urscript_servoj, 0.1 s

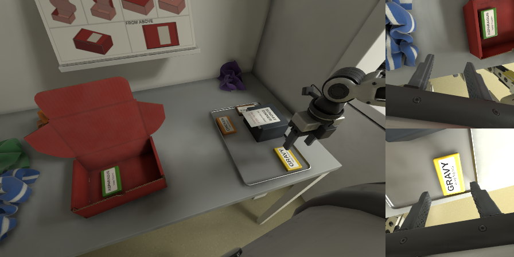R joints 71 104 -95 121 82 -68 30, 259 -452 938, 0 0 -100, -20 -98 0, 64. L joints 80 76 -78 118 93 -79 14, 395 285 1041, 14 -21 -97, -47 -87 12, 50. Torso joints 487. Base. Head -24 49. Camera 111 -32 1357, 60 -27 -75, -41 -91 0
servoj([1.2469, 1.8138, -1.6526, 2.1063, 1.4270, -1.1927, 0.5186]) # right
rq_move(106) # right
servoj([1.3918, 1.3283, -1.3614, 2.0679, 1.6166, -1.3769, 0.2525]) # left
rq_move(140) # left
set_torso([0.487])
set_base([0.000, 0.000, 0.0000])
set_head([-0.4257, 0.8503])

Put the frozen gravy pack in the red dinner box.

servoj([1.1936, 1.7621, -1.7160, 2.0580, 1.3748, -1.0841, 0.5415]) # right
set_base([0.000, 0.000, 0.0005])
set_head([-0.4241, 0.8504])
